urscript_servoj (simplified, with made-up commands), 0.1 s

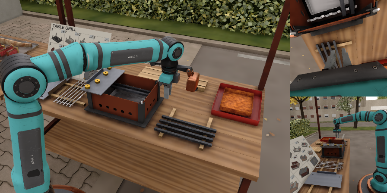R joints 18 4 95 0 81 56, 671 -201 139, 0 1 -100, 96 26 0, 20. Base. Camera -106 -711 796, 62 52 -59, 64 -77 0
servoj([0.3199, 0.0781, 1.6542, 0.0071, 1.4070, 0.9838])
rq_move(207)
set_base([0.000, 0.000, 0.0000])

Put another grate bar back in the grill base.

servoj([0.4239, 0.1427, 1.6589, -0.0008, 1.3346, 0.8813])
set_base([0.000, 0.000, -0.0002])
